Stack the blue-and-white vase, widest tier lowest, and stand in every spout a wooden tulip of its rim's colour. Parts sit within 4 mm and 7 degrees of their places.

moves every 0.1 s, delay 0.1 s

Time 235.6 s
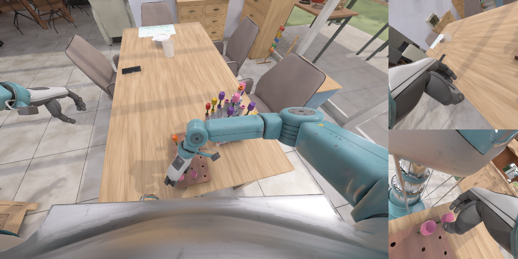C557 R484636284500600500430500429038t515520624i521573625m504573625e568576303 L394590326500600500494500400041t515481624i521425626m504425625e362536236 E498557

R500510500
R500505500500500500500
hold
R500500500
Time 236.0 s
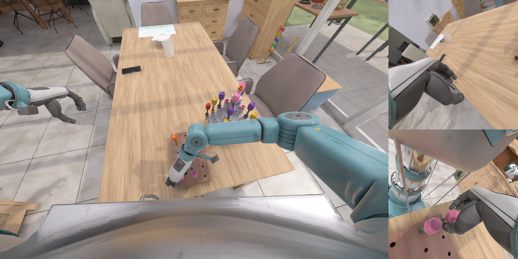C557 R484641284500600500430500429038t515520624i521573625m504573625e568579302 L394590326500600500494500400041t515481624i521425626m504425625e362536236 E498557

hold
Rt501506500i500493500m500493500
Rt501510500i500491500m500490500
hold
hold
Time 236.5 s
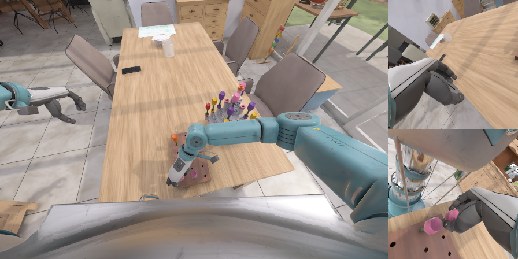C557 R484641284500600500430500429025t516526624i521566626m504566625e568579302 L394590326500600500494500400041t515481624i521425626m504425625e362536236 E498557

Rt500504500i500497499m500497500
Rt500507500i500496499m501496500
Rt501509500i500495499m501495500
Rt501512499i500494499
Rt501513497m501494498
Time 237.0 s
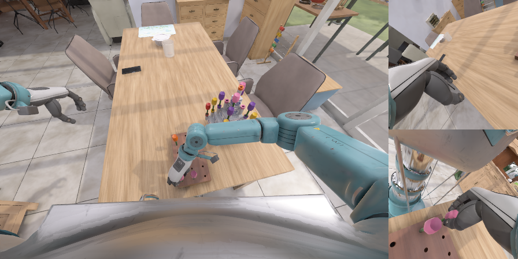C557 R484641284500600500430500429021t516528626i521564626m504564626e568579302 L394590326500600500494500400041t515481624i521425626m504425625e362536236 E498557

Rt500514496i500494499m500494497
hold
hold
R500495500
R500488500
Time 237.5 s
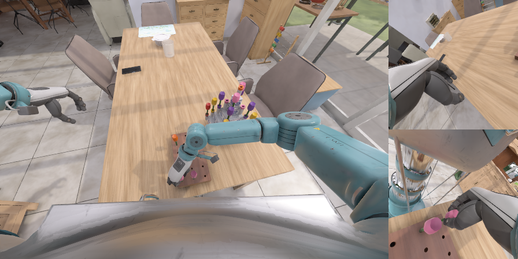C557 R484641284500600500430500429020t516529625i522564626m504565626e568579302 L394590326500600500494500400041t515481624i521425626m504425625e362536236 E498557

R500477500e502487507
R500469501500501500500e503483509
R502462504500507500500e509481509
R504458507499514500500
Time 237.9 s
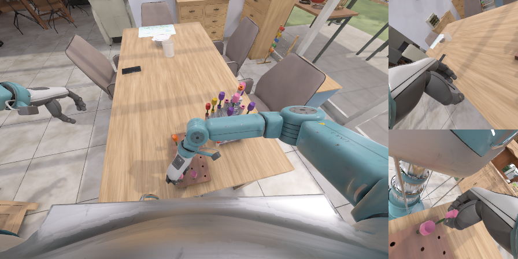C557 R484632284500600500429500429020t516530625i522564626m504565626e569574305 L394590326500600500494500400041t515481624i521425626m504425625e362536236 E498557

R507460512499517500500
R509466516500518500500
R509472519500518500500
R510476519500518500500
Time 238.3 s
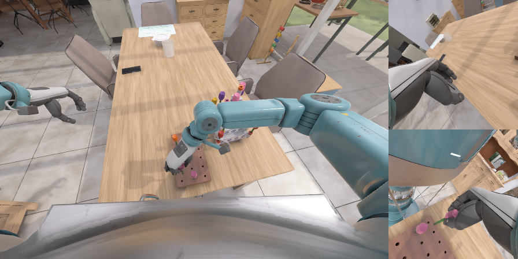C557 R487615289500600500415500447020t516530625i522564626m504565626e577566307 L394590326500600500494500400041t515481624i521425626m504425625e362536236 E498557

R511478519500518500500
R511480520500518500500
R510482520500519500500
R510484519500519500500
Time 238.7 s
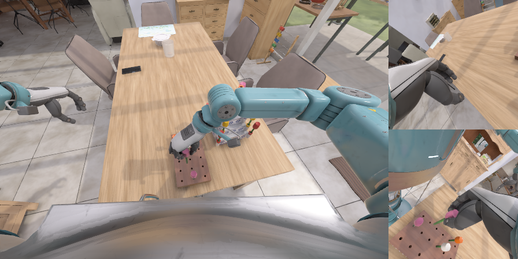C557 R491605297500600500404500472020t516530625i522564626m504565626e585561306 L394590326500600500494500400041t515481624i521425626m504425625e362536236 E498557

R510484519500518500500
R510485519500518499500
R510485518500518500500
R511486518500518500500e511488497
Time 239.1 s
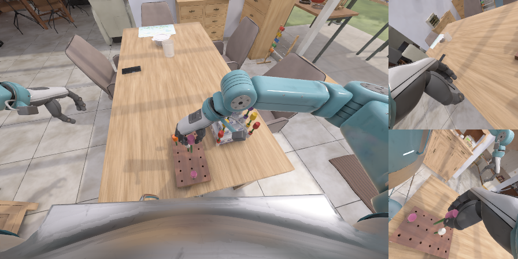C557 R495598306500600500400500500020t516530625i522564626m504565626e591557305 L394590326500600500494500400041t515481624i521425626m504425625e362536236 E498557

R511487518500518500500
R510487518500518500500
R510487518500518500500
R511488518500518499500
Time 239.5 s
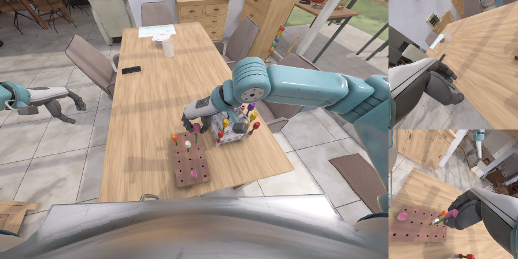C557 R500592314500600500404500527020t516530625i522564626m504565626e595552303 L394590326500600500494500400041t515481624i521425626m504425625e362536236 E498557

R511488518500519499500
R511487518500519500500
R511488518500518500500
R511488519501518500500
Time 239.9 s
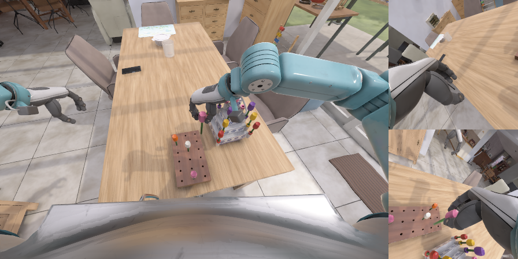C557 R505587321500600499415500553020t516530625i522564626m504565626e597549303 L394590326500600500494500400041t515481624i521425626m504425625e362536236 E498557

R511488519501518500500
R512489519500518500500
R512489519500518499500
R513489519500518499500
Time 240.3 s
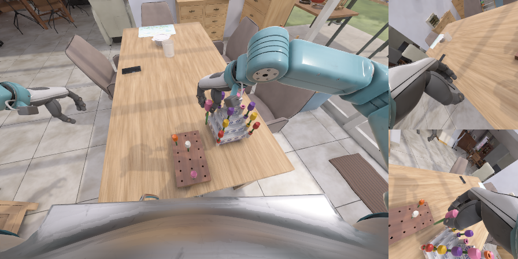C557 R510582330500600500432500574020t516530625i522564626m504565626e598547303 L394590326500600500494500400041t515481624i521425626m504425625e362536236 E498557

R513489520500518500500
R514490520500519500500e498490502
R514490521500519500500
R515490522500518499500
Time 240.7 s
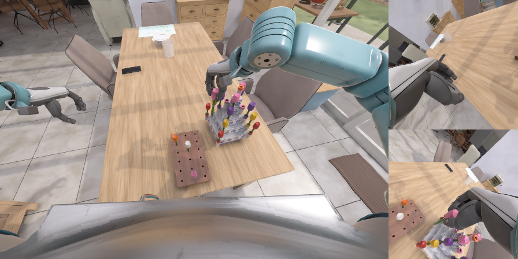C557 R515577338500600499455501590020t516530625i522564626m504565626e597543303 L394590326500600500494500400041t515481624i521425626m504425625e362536236 E498557

R517490523501518499500
R518491524501518500500
R519492525500518500500
R521494526500517500500
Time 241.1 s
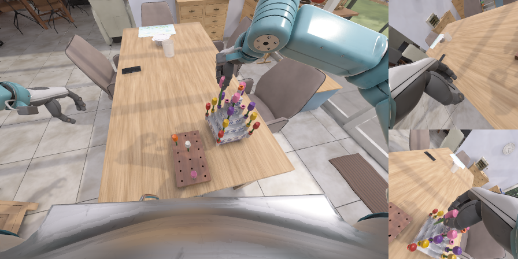C557 R523573348500600500481500598020t516530625i522564626m504565626e596540304 L394590326500600500494500400041t515481624i521425626m504425625e362536236 E498557

R521497526500516500500
R520501523500514499500
R516507518501511499500
R512512513501508500500
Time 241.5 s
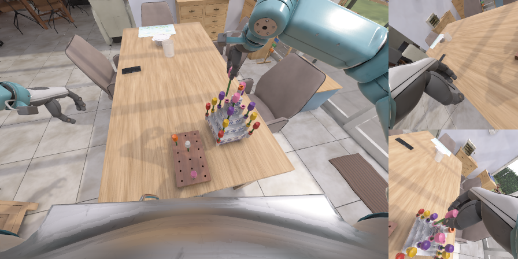C557 R531571359500600499505501600020t516530625i522564626m504565626e595539305 L394590326500600500494500400041t515481624i521425626m504425625e362536236 E498557

R507514507500505500500
R502512502
R499507500
R500503499
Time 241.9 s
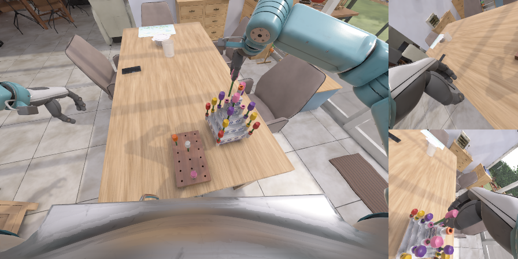C557 R535577363500600499514501599020t517530625i522564626m504565626e595542305 L394590326500600500494500400041t515481624i521425626m504425625e362536236 E498557

R500501500
R500501500e500498500
Re502496499
hold
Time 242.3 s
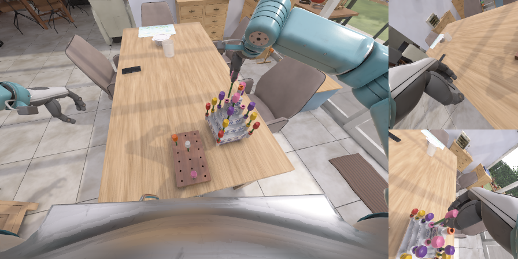C557 R534578363500600499513501599020t517530625i522564626m504565626e595542305 L394590326500600500494500400041t515481624i521425626m504425625e362536236 E498557

hold
R500503500501500501500
R500507500
R500512500
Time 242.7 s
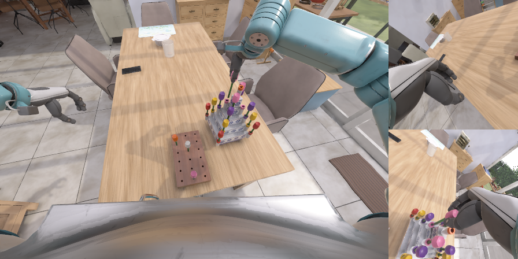C557 R535578363500600500513500599020t517530625i522564626m504565626e596542304 L394590326500600500494500400041t515481624i521425626m504425625e362536236 E498557

R500515500
R500519500
R500522500
R500523500
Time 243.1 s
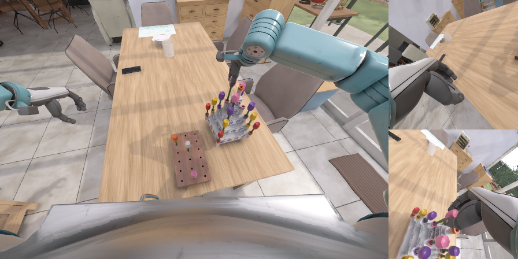C557 R535584363499600500513500599020t517530625i522564626m504565626e596545304 L394590326500600500494500400041t515481624i521425626m504425625e362536236 E498557

R500519500
R500513500
R500507500
hold
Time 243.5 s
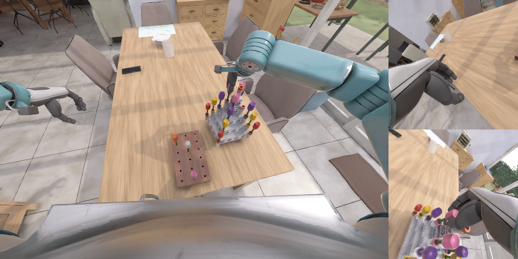C557 R534593363499600500513500599020t517530625i522564626m504565626e597549303 L394590326500600500494500400041t515481624i521425626m504425625e362536236 E498557

R500500500
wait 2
Rt499500500i499500500m500499500
R500499500t500499500i500499500m500499500
R500495500i500501500m500501500
R500488500t500499500i500502500m500502500
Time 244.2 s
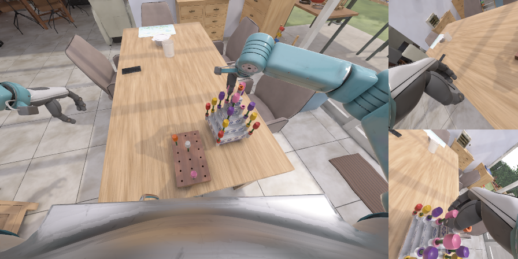C557 R535593363499600500513500599022t516528626i522564626m504565626e597550303 L394590326500600500494500400041t515481624i521425626m504425625e362536236 E498557

R500480500500499500500i500503500m500503500
R500475498500498500500t500498500i500503500m500503500
R497474493500495500500t500493499i500507499m500507499
R494476486500491500500t499492499i500507499e506486498
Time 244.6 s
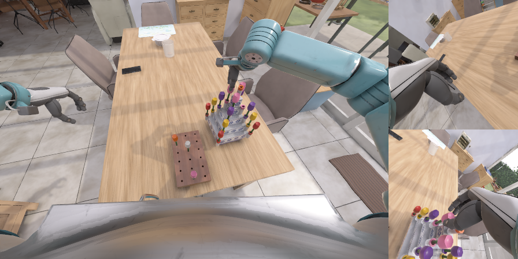C557 R534585362499600500512500599026t516527626i522567626m504568626e597546303 L394590326500600500494500400041t515481624i521425626m504425625e362536236 E498557

R490481477500487500500t499495499m500504499
R487487471500484500500i499502500
R486493469500483500500
R486498470499482500500
